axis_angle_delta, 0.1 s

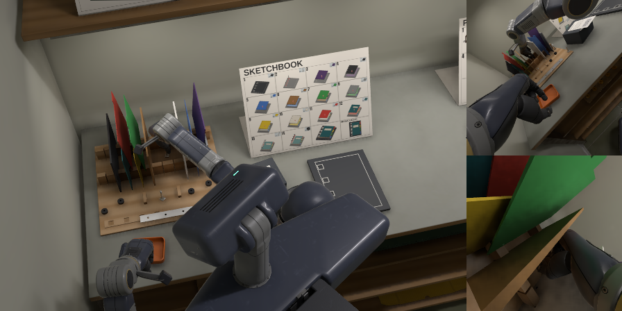R 733 -276 52, -3 -18 -98, 99 -16 0, 7, tips 15 30 125, 16 62 125, 6 43 74, -10 40 66, -22 39 60. L 380 43 139, 8 -11 -99, -65 75 -14, 8, tips 15 -31 124, 15 -62 125, 6 -44 74, -10 -40 66, -22 -39 60. Base. Camera -309 316 1422, 48 -41 -77, -68 -73 -4

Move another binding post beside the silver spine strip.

right position: 0.0 0.0 -0.5; rotation: -0.22 -0.95 0.24 0.1; gripper: 0.8; thumb: 0.0 0.0 0.0; index: 0.0 0.0 0.0; middle: 0.0 0.0 0.0; ring: 0.0 0.0 0.0; little: 0.0 0.0 0.0
left rotation: 0.63 -0.78 -0.02 0.1; gripper: 0.8; thumb: 0.0 0.0 0.0; index: 0.0 -0.1 0.0; middle: 0.0 0.0 0.0; ring: 0.0 0.0 0.0; little: 0.0 0.0 0.0
base: 0.0 0.0 0.0
